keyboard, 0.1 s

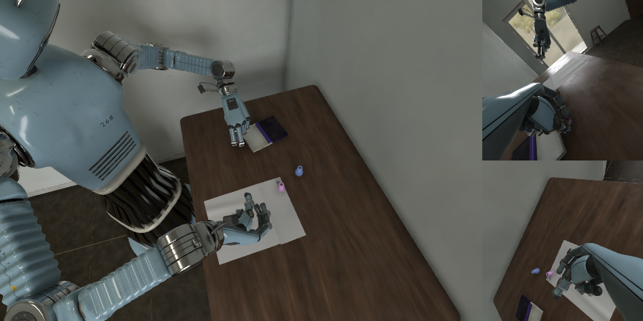R -23 599 245, 13 17 98, 52 83 -22, 36, tips 16 63 127, 25 116 127, 6 115 127, -9 63 71, -21 60 63. L -87 747 572, 0 100 0, -28 0 96, 16, tips 16 -72 127, 26 -103 127, 7 -106 128, -9 -63 59, -22 -63 51. Camera 1523, -8 84 53, 100 9 0

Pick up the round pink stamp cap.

L> x15 middle 0 1 0 ring -1 -1 -1
